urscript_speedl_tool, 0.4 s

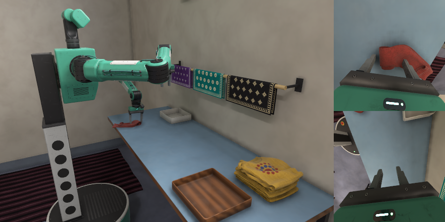R -15 274 1380, 0 100 1, 89 -1 46, 40. L -258 611 1627, -6 100 -3, -89 -7 -46, 79. Base. Camera 637, -1 31 95, 100 3 0

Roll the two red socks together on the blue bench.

speedl(in_tool([0.000, 0.000, 0.000, 0.00, 0.00, 0.00]), a=5) # right
rq_move(162) # right
speedl(in_tool([0.001, 0.007, 0.014, 0.01, 0.00, 0.01]), a=5) # left
rq_move(114) # left
set_base([0.000, 0.000, 0.000])
